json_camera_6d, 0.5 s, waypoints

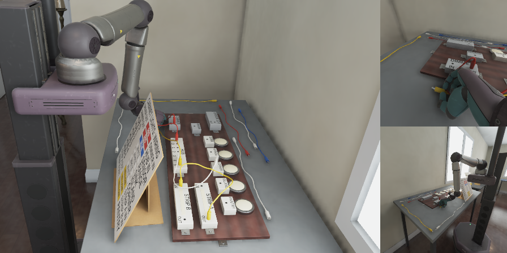R -162 -11 1555, -9 51 86, 100 1 10, 0, tips 18 35 106, 19 57 107, 7 43 65, -10 41 58, -21 40 53. Base. Camera 1510, 6 -89 -46
{"arm": {"position": [-0.162, -0.011, 1.555], "rotation": [-0.037, -0.862, 0.506, 0.995, 0.015, 0.097], "gripper": 0.000, "thumb": [0.018, 0.035, 0.106], "index": [0.019, 0.057, 0.107], "middle": [0.007, 0.043, 0.065], "ring": [-0.010, 0.041, 0.058], "little": [-0.021, 0.040, 0.053]}, "base": [0.000, 0.000, 0.000]}

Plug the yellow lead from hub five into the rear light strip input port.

{"arm": {"position": [-0.133, -0.086, 1.504], "rotation": [0.101, -0.849, 0.519, 0.944, 0.246, 0.219], "gripper": 0.000, "thumb": [0.018, 0.041, 0.103], "index": [0.020, 0.050, 0.104], "middle": [0.007, 0.044, 0.063], "ring": [-0.011, 0.042, 0.056], "little": [-0.021, 0.041, 0.051]}, "base": [0.000, 0.000, 0.000]}
